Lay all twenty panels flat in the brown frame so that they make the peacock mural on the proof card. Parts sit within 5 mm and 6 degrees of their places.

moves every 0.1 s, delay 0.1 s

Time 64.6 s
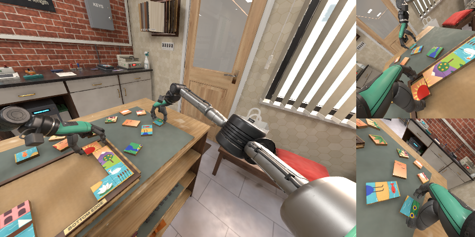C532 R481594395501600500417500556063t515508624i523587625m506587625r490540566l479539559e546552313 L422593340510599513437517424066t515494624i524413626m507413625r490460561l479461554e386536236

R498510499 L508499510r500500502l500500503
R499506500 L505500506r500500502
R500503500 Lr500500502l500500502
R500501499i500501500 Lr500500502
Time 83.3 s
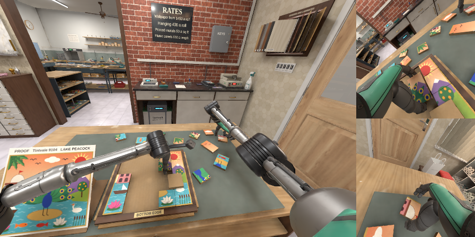C529 R577608398505599516595500470073t515503624i524591625m506591625r490540566l479539560e563563313 L492608343506600503513502401079t515499624i523405626m506405625r490457556l478458552e421561269

L502504500t499491501m501505500
L502502500
hold
hold
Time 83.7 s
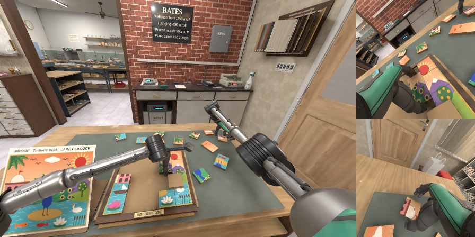C528 R577608398505599516595500470073t515503624i524591625m506591625r490540566l479539560e563563313 L492610343507600503513502401079t514499624i523405626m506405625r490457556l478458552e421562269

Rt500504500i500497500m500497500 L501501499t501493500i500503500m500504500
Ri500498500m500498500 L502501500t500498500i500501500m500501500
Rt500509500i499496500m500496500r500501498l500501498 L502500500499500500500t500501500i500499500m500499500
Rt500501500i500499500m500499500r500500501l501500500 L501499500496499499500t500501500i500499500
Rt500505500i500497500m500497500r500500499l501500500 L501496502492496499500t500502500i500498500m500498500
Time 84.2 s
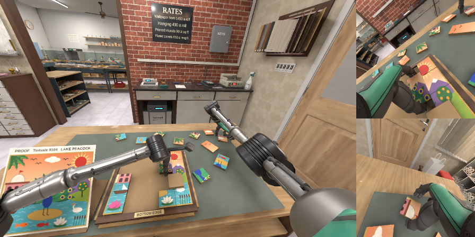C528 R577608398505599516595500470064t515509624i524588625m506588625r490541565l478539559e563563313 L493610343507600502513501401082t514501624i523404625m506404624r490457556l478458552e422561269

Rt500498500i500499500m500499500r500500501l500500501 L502495503488493498500t500502500i500497500m500497500
L503495500489494498500t500507500i500494500m500494500r500501501l500501501
L503497495493497499500t501506500i500496500m500494501r500502504l501502503
R499504500501500500500 L503498489i500499500m500495501r500501504l500501502
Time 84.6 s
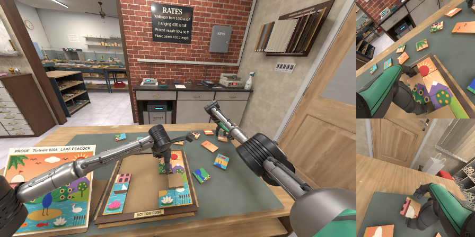C529 R577608398505599516595500470063t515508624i524586625m506587625r490540566l478539559e562563313 L494608343510599488520486403092t514505624i523398625m506399624r490458557l478459552e426560271

R499508500 L504500485r500503504l501501506
R499509500501500500500 L503501487r500501505
R500507500 L502501491m501502501
R500504500 Lm501503501r500499503
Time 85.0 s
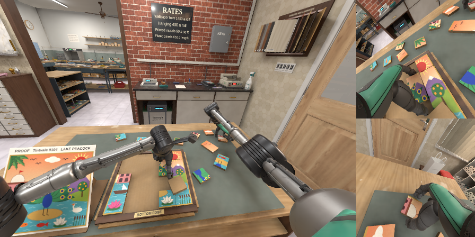C528 R576611398505598518595501470064t515507624i524586625m506587625r490540566l478539559e562564313 L495607339510599487521486403096t515508624i523398625m506394625r490461562l479460557e425561271

Lm500504501r500500502l500501501
Lm500505500
Lm500505500r500500501
Rt500503500i500497500m500497500 Lm500505500
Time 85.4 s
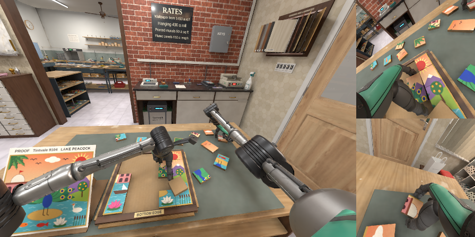C528 R576611398505598518595501470064t515507624i524586625m506587625r490540566l478539559e562564313 L495607338510599487521486403095t515508624i523398625m507397625r490460566l479461559e425561270

R500501500t500509500i500491500m500492500 L500499503499500499500m500504501e501496502
R500501500500499500500t500502500i500499500m500498500 L499496506
Rt500506500i500498500m500497500r500500499l501500499 L497491505
R499500500t500507500i500498500m500496500r500500497l501500497 L494484501m500499500
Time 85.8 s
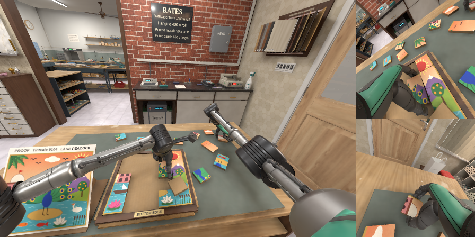C529 R576611398505598518596500471056t515512624i524583625m506584625r490540566l478539559e563565313 L495606339510599486520485403093t515508624i523398625m507401626r490460566l479461559e425559271

R500494500t500508500i500496500m500495500 L480475495501499501500
R498486499501498501500i500495500m500495500r500500497 L466468490502498502500m500498499
R489479495501490501500t500507499i500495500m500495500r500500497l500500498e522507494 L455463486503497502500
R478477489500481500500l500500498e531514488 L450462484503497502500
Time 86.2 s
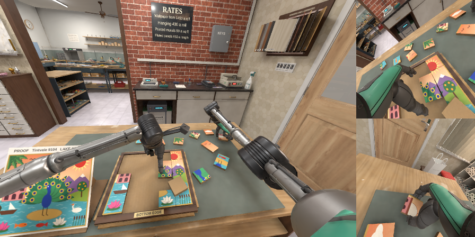C529 R574607397503598519597501477052t515514625i524581626m507581625r490540562l479539556e567566311 L482594335509599490523488404094t515508624i523398625m507399625r490460566l479461559e414555267

R467483482500471500500t501508499r500500497l501501498e534518484 L448462484502497502500
R459491478500464500500r500500497l501501498e534519481 L448463483502497503500
R454495476500460500500e532515481 L447462483502496503500
R452498475499458500500r500501498l500500498e528511483 L445463483502496503500
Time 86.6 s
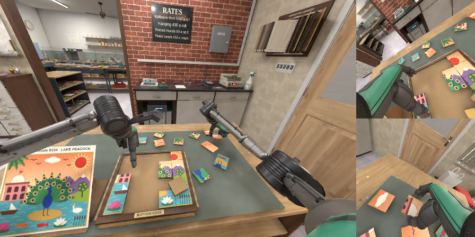C528 R558602389495598518597500525051t515514624i524581626m507581626r490540559l479540554e581574304 L460578329506600494528493404094t515508624i523398625m507399625r490460566l479461559e399548256

R451499475499458500500e524506485 L444461483502497503500
R451499476499458501500 L444461483502497503500
R451500476500458501500r499501499l500501499 L448464484502497503500
R451500476500457501500 L454469486502497502500e483488471
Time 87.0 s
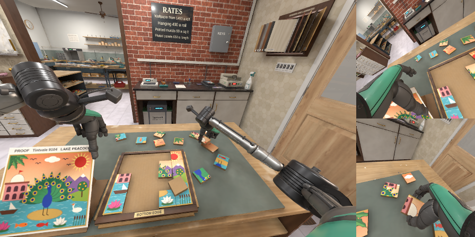C529 R539602380487598512570500571051t516514624i524581626m507581626r490541558l479540552e588575299 L439564323502600498533497405094t515508624i523398625m507399625r490460566l479461559e390544245

R450499477500457501500 L466478489502498502500e488490477
R450499477500458501500 L478488493501498502500
R450500477500458501500 L490496497500499501500
R450500477500457501500 L497499500
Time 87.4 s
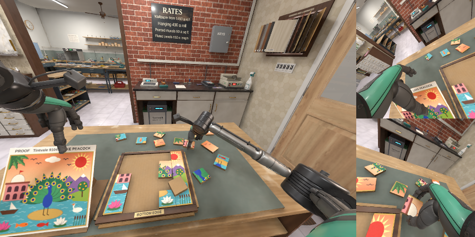C528 R518602369483598503516500599051t516514624i524581626m507581626r490542557l478541552e592576297 L426556319500600500535500406094t515508624i523398625m507399625r490460566l479461559e384541236

R450499477500457501500
R449498477500458501500 L500500500
R449499477500458501500e480501512
R449499477500458501500
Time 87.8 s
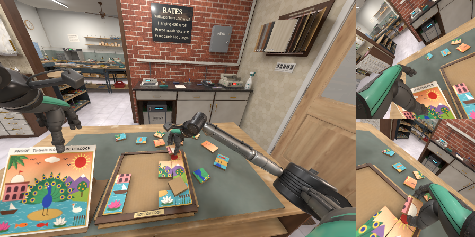C529 R495602357486599490449501586051t516514624i524581626m507581626r490542557l478541552e586577300 L426556319500600500535500406094t515508624i523398625m507399625r490460566l479461559e384540235

R449499477500458501500
R448499476500458501500
R448499476500458501500
R449500476500458501500
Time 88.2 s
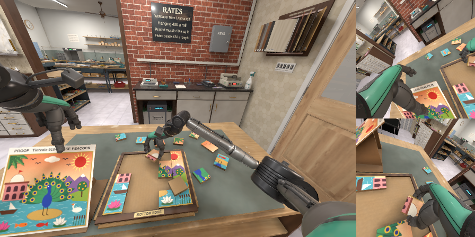C529 R473602347494598483409502541051t516514624i524581626m507581626r490542557l478541552e569577306 L426556319500600500535500406094t515508624i523398625m507399625r490460566l479461559e384540235

R453502477501461501500
R458503479501465501500
R470506485500476501500
R484509492500487501500
